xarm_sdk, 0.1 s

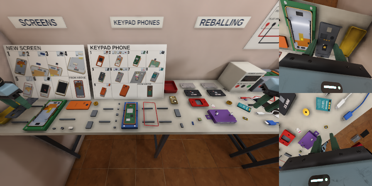R 455 -530 952, 1 0 -100, -49 -87 0, 28. L 490 567 919, 1 1 -100, 5 100 1, 55. Base. Head 0 44. Camera 210 0 1272, 72 0 -69, 0 -100 0
right.set_servo_cartesian([455.2, -529.8, 952.2, -179.8, -0.3, -29.3])
right.set_gripper_position(216)
left.set_servo_cartesian([490.0, 566.7, 919.1, 179.4, 0.6, 176.9])
left.set_gripper_position(424)
base.move(0.0, 0.0, 0.0)
head.move(-0.1, 44.0)

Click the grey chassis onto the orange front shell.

right.set_servo_cartesian([455.4, -529.8, 953.0, -179.8, -0.3, -29.3])
left.set_servo_cartesian([489.7, 526.2, 931.1, 179.5, 0.1, 163.0])
left.set_gripper_position(351)
base.move(0.0, -0.1, 0.0)
head.move(-0.2, 44.0)
